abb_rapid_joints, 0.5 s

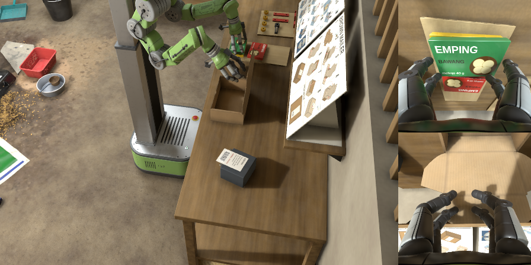R joints 26 -33 58 115 157 120 33, 470 -301 1057, 71 0 -71, 0 100 0, 26, tips 18 -21 147, 18 21 147, -18 21 147, -18 -21 147. L joints -6 -36 49 100 137 121 53, 413 175 851, 26 1 -97, 0 100 1, 126, tips 19 79 144, 18 -67 146, -18 -57 148, -18 53 147. Torso joints 717. Base. Camera 625 -1677 2286, -16 63 -76, 98 21 -4
T_ROB_R: MoveAbsJ [25.6,-33.2,58.0,114.9,156.6,120.3,32.7], vmax, fine, tool0;
T_ROB_R: g_MoveTo 26.2;
T_ROB_R: Set_thumb [18.5,-21.2,146.8];
T_ROB_R: Set_index [18.4,21.0,146.8];
T_ROB_R: Set_middle [-18.4,21.2,146.7];
T_ROB_R: Set_ring [-18.4,-20.6,146.7];
T_ROB_L: MoveAbsJ [-5.5,-35.9,48.6,99.6,136.5,120.6,53.4], vmax, fine, tool0;
T_ROB_L: g_MoveTo 126.1;
T_ROB_L: Set_thumb [18.6,78.8,144.5];
T_ROB_L: Set_index [18.4,-66.9,146.5];
T_ROB_L: Set_middle [-18.4,-56.5,148.4];
T_ROB_L: Set_ring [-18.4,52.7,147.3];
Set_torso [717.2];
Set_base [0.0,0.0,0.0];

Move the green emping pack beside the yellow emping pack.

T_ROB_R: MoveAbsJ [25.7,-33.2,58.1,114.9,156.7,120.4,32.6], vmax, fine, tool0;
T_ROB_R: g_MoveTo 26.5;
T_ROB_R: Set_thumb [18.5,-21.2,146.9];
T_ROB_R: Set_index [18.4,21.3,146.9];
T_ROB_R: Set_middle [-18.4,20.8,147.1];
T_ROB_R: Set_ring [-18.4,-20.9,146.8];
T_ROB_L: MoveAbsJ [-4.7,-35.9,50.5,99.0,135.8,123.6,50.8], vmax, fine, tool0;
T_ROB_L: Set_thumb [18.6,83.3,142.1];
T_ROB_L: Set_index [18.4,-81.7,142.1];
T_ROB_L: Set_middle [-18.4,-81.7,141.8];
T_ROB_L: Set_ring [-18.4,87.5,139.7];
Set_base [0.2,0.0,0.0];
